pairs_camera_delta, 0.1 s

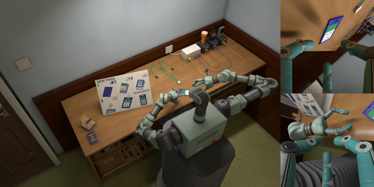R 411 -50 1809, -79 30 53, 59 59 55, 30, tips 0 -23 146, 20 12 146, -20 11 146. L 321 13 1968, 62 -11 77, -55 -77 33, 58, tips 0 38 147, 31 -18 147, -32 -18 147. Base. Camera 1569, -7 -66 -75

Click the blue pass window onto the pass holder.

R: position x=+0 y=+0 z=+0 grip=+1 thumb thumb_x=+0 thumb_y=-1 thumb_z=+0 index index_x=+0 index_y=+0 index_z=+0 middle middle_x=+0 middle_y=+0 middle_z=+0 | L: position x=-61 y=+20 z=-31 rotation rx=+5.3 ry=-3.9 rz=+7.0 grip=+24 thumb thumb_x=+0 thumb_y=+11 thumb_z=+0 index index_x=+11 index_y=-6 index_z=+0 middle middle_x=-10 middle_y=-6 middle_z=+0 | base forward=+0 left=+0 turn_left=+0.0
